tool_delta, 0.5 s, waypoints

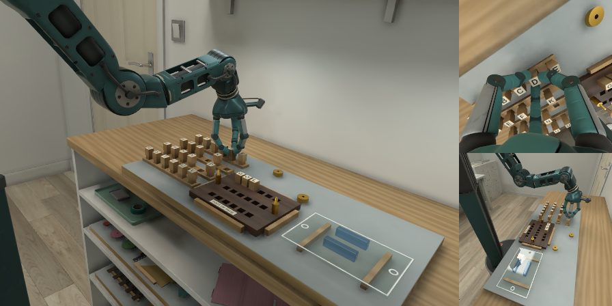R 30 340 876, 13 98 -12, -26 -8 -96, 16, tips 0 -18 152, 12 7 151, -15 8 152. Base. Camera 402, 2 37 93, 100 -6 0

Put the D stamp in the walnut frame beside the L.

R508508468500500500485t500508496i493496496m510494495 B500500500
